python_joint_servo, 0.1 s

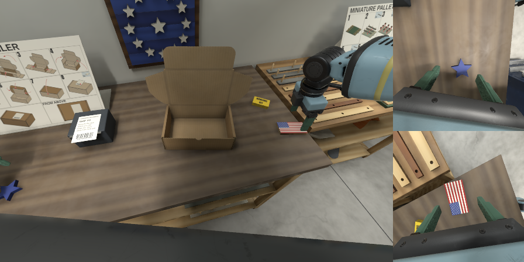R joints 127 36 -122 74 97 -75 121, 604 -337 75, 0 -18 -98, -100 -7 1, 85. L joints 141 106 -119 101 92 -87 -93, 311 589 74, 0 -17 -99, -100 -1 0, 85. Torso joints 413. Base. Head 4 53. Camera 185 5 511, 61 4 -79, 7 -100 0
right.servo_j([2.215, 0.633, -2.122, 1.289, 1.697, -1.304, 2.108])
right.gripper.move(0.085)
left.servo_j([2.459, 1.853, -2.080, 1.766, 1.609, -1.516, -1.625])
left.gripper.move(0.085)
torso.move(0.413)
base.move(0.000, 0.000, 0.000)
head.move(0.071, 0.919)

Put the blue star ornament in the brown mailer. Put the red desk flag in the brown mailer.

right.servo_j([2.191, 0.622, -2.124, 1.269, 1.693, -1.288, 2.103])
left.servo_j([2.477, 1.857, -2.123, 1.761, 1.599, -1.494, -1.630])
torso.move(0.414)
head.move(0.074, 0.918)
